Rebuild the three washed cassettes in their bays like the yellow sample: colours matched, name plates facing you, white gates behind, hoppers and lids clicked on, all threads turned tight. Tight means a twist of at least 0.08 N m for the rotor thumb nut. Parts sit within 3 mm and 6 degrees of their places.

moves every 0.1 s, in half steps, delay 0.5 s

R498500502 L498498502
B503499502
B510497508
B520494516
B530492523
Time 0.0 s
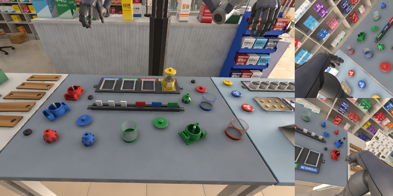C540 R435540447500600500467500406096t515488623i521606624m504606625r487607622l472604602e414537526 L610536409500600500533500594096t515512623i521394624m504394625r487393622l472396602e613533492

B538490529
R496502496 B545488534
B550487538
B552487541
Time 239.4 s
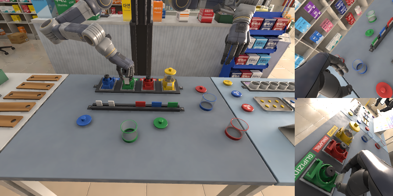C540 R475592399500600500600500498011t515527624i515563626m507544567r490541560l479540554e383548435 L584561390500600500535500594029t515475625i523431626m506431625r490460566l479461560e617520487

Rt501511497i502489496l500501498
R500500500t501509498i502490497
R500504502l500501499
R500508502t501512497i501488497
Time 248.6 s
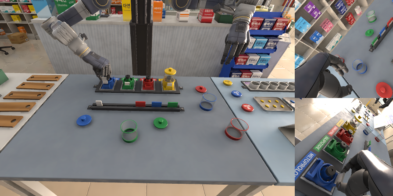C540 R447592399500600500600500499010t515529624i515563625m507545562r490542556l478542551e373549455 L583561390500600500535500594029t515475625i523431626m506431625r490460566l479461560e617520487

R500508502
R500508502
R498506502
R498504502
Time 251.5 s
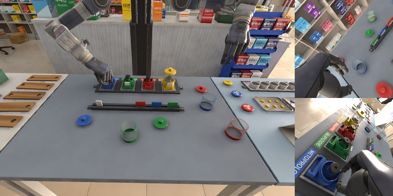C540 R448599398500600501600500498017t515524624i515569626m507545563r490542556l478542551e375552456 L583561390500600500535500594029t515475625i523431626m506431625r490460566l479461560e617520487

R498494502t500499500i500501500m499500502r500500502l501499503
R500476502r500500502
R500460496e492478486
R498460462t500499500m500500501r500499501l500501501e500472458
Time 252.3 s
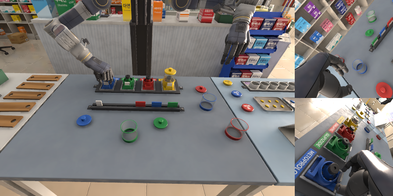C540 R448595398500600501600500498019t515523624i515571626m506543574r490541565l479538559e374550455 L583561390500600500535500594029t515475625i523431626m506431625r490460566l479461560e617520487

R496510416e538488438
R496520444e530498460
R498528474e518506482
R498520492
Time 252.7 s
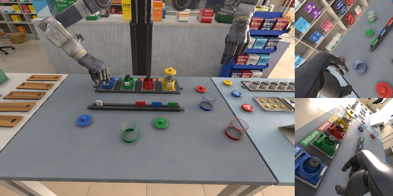C540 R447590382500600501600500498020t515523624i515571626m506543574r490540566l479539560e379545439 L583561390500600500535500594029t515475625i523431626m506431625r490460566l479461560e617520487

hold
hold
hold
hold
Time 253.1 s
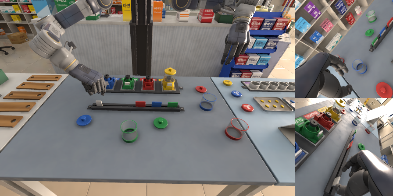C540 R447593365500600501600500499020t515522624i515571626m506543574r490540566l479539560e385544430 L584561390500600500535500594029t515475625i523431626m506431625r490460566l479461560e617520488

hold
hold
hold
R502510502
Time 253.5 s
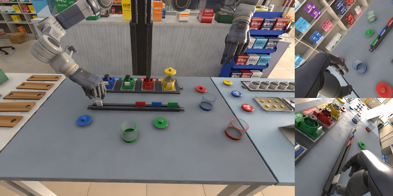C540 R447595365500600500600500499020t515522624i515571626m506543574r490540566l479539560e385544430 L583561390500600500535500594029t515475625i523431626m506431625r490460566l479461560e617520488

R502520502500498500500
R502524502
R500522500t501501500i500499500
R500518502
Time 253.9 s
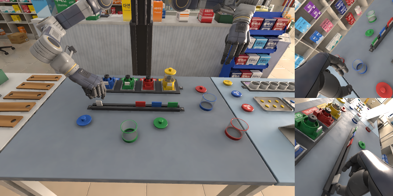C540 R447595365500600500600500499020t515522624i515571626m506543574r490540566l479539560e385544430 L584561390500600500535500594029t515475625i523431626m506431625r490460566l479461560e617520488

R498510502
R498504502
hold
hold
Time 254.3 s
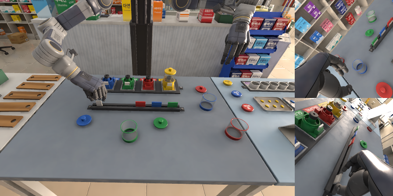C540 R447599365500600500600500499020t515522624i515571626m506543574r490540566l479539560e387547430 L584561390500600500535500594029t515475625i523431626m506431625r490460566l479461560e617520488

Rt500504500i500495500
Ri500494500
Rt500504500i500494500
Rt500504500i500495500
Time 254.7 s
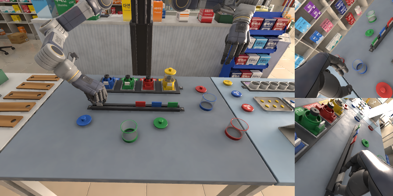C540 R447602365500600500600500500019t515523624i515571626m506543574r490540566l479539560e387547430 L584561390500600500535500594029t515475625i523431626m506431625r490460566l479461560e617520488

Rt500504500
Rt500501500i500496499
Rt500505498i501492497m500500498r500500499l500500499
Rt500510497i501488496m500500497r500500497l501500497
Rt501512497m500500497
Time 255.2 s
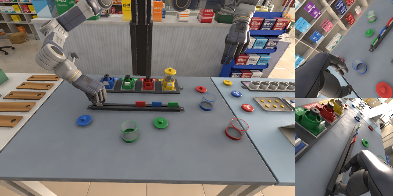C540 R447602365500600500600500500012t516527624i515565626m506543574r490540566l479539560e387547430 L584561390500600500535500594029t515475625i523431626m506431625r490460566l479461560e617520488

Rm500500497r500500497l501501497
Rt501512497m500500497r500500497l501500498
Ri502490497m500500497l500500498
Rm500500497r500500497l500500498
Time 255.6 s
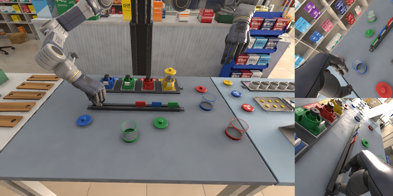C540 R447601365500600500600500500010t515527624i515562625m506543573r490540565l479539558e387547430 L584561390500600500535500594029t515475625i523431626m506431625r490460566l479461560e617520488

R500496502
R502480504m500500497r500501497l500501498
R510462508
R534460524m500500497r500501498l500501498e494486498
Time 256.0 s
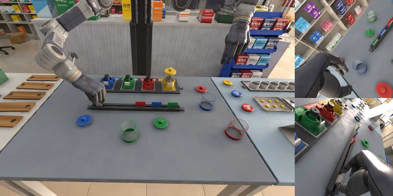C540 R447601365500600500600500500010t515528624i515562625m506544569r490540561l479540555e387547430 L584561390500600500535500594029t515475625i523431626m506431625r490460566l479461560e617520488

R562468540e496490500
R576476550500502500500e502498496
R580480552m500501499r500501499l500501499e506500492
R580482552e512500488
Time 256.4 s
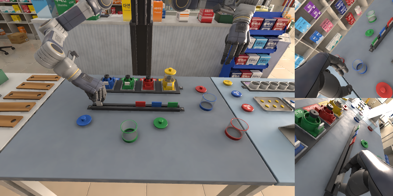C540 R448597365500600500600500500010t515528624i516562625m506544566r490541558l478541553e387546430 L583561390500600500535500594029t515475625i523431626m506431625r490460566l479461560e617520488

R582484552e518500482
R582488552500502498500i501490497m500501499r499501499e522500478
R580488552e526498474
R580488552e530498472
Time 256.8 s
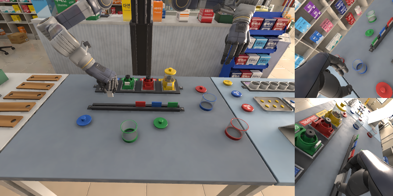C540 R464592375499600500600501499010t515528624i516562625m506544564r490541557l478541552e386545429 L584561390500600500535500594029t515475625i523431626m506431625r490460566l479461560e617520488

R580492552e538498468
R578498552500502500500e542500468
R570506546e542502472
R546518530
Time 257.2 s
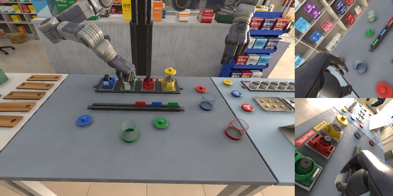C540 R482589386500600500600500498010t515528624i516562625m506545563r490542556l478542551e391544424 L584561390500600500535500594029t515475625i523431626m506431625r490460566l479461560e617520488

R518526514
R502518504
hold
hold
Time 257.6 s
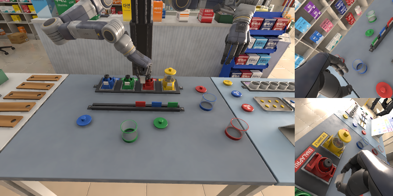C540 R500588397499600500600501497011t515528624i516562625m506545562r489542556l478542551e400544417 L584561390500600500535500594029t515475625i523431626m506431625r490460566l479461560e617520488

hold
R500498500
R500498498
R500500498
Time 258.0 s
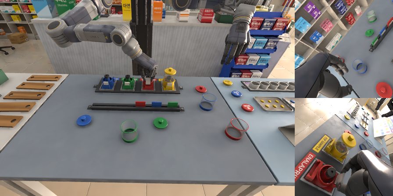C540 R502592399500600500600500497011t515528624i516562625m506545562r489542556l478542551e402546417 L584561390500600500535500594029t515475625i523431626m506431625r490460566l479461560e617520488

R498502500
R498506502
R498508502
R498508502
R498506502
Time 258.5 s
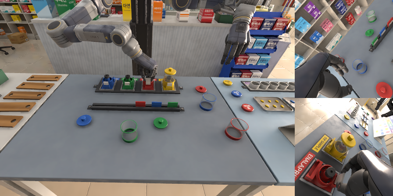C540 R503592398500600500600500497011t515528624i516562625m506545562r489542556l478542551e402546417 L584561390499600500535500594029t515475625i523431626m506431625r490460566l479461560e617520488

R498504502
Rt502512497r500501500
hold
hold
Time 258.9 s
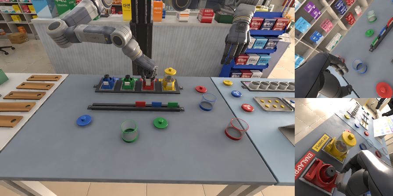C540 R503594398500600500600500497011t515528624i516562625m506545562r489542556l478542551e402547417 L584561390499600500535500594029t515475625i523431626m506431625r490460566l479461560e617520488

hold
hold
R498498502
hold
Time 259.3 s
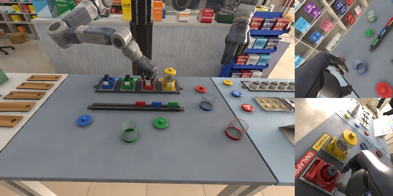C540 R503595398500600500600500497011t516528624i516562625m506545562r490543556l478542551e402547418 L584561390500600500535500594029t515475625i523431626m506431625r490460566l479461560e617520488

hold
R498504502
R498510502
R498512502
R498512502
R498512502
R500510502
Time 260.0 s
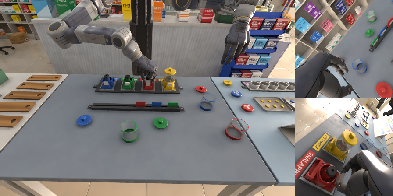C540 R503595398500600500600500497011t516528624i516562625m506545562r490543556l478542551e402548418 L584561390500600500535500594029t515475625i523431626m506431625r490460566l479461560e617520488

hold
R498502502
hold
hold
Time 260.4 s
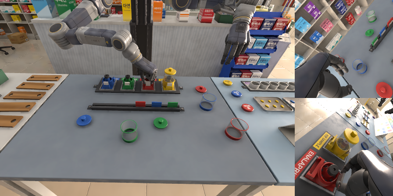C540 R503598398500600500600500497011t516528624i516562625m506545562r490543556l478542551e402549419 L584561390500600500535500594029t515475625i523431626m506431625r490460566l479461560e617520488

hold
Rt500506499i500495499
Rt499500500i500499500
R498498502t500498500i500501500
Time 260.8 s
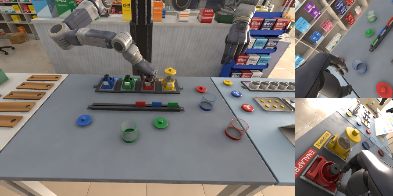C540 R503599398500600500600500497011t516528624i516562625m506545562r490543556l478542551e403550419 L584561390500600500535500594029t515475625i523431626m506431625r490460566l479461560e617520488

Rt500497500i500502500
R498498502t500497500i500504500
Rt500497500
Rt500499500i500504500m500499504r500498503l501498502
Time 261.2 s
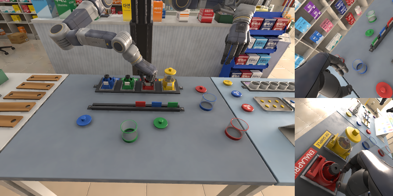C540 R503599398500600500600500497011t516528624i515563625m506545562r490543556l478542551e403550419 L584561390500600500535500594029t515475625i523431626m506431625r490460566l479461560e617520488

Rm500498507r500499503l500499503
Rm500499508r500498506l501498506
Ri500501500m500498505r500500504l500500504
Rm500499504r500500503l500500502
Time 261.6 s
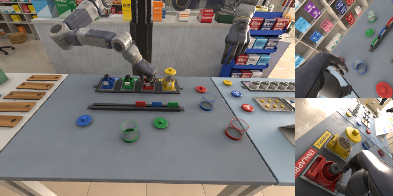C540 R503599398500600500600500497016t515525624i515566626m506545562r490543556l478542551e402550419 L584561390500600500535500594029t515475625i523431626m506431625r490460566l479461560e617520488

Rm500500502r500500502l500500502
R498486502t500492500i500508500m500500502r500500502
R498464500t500488500i500511500m500501502r500500502e498480488
R494456480r500500502l501500501e496474486
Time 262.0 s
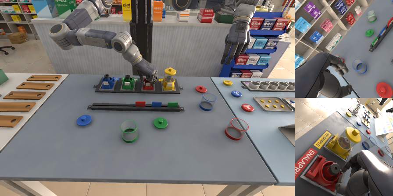C540 R503599398500600500600500497017t515524624i515569626m506543570r490541561l478540555e402549419 L584561390500600500535500594029t515475625i523431626m506431625r490460566l479461560e617520488

R482464444500498500500e502476486
R474476416r500499501e508482486
R472488404r500499501l500499501e514486486
R472498404500498500500e522490484
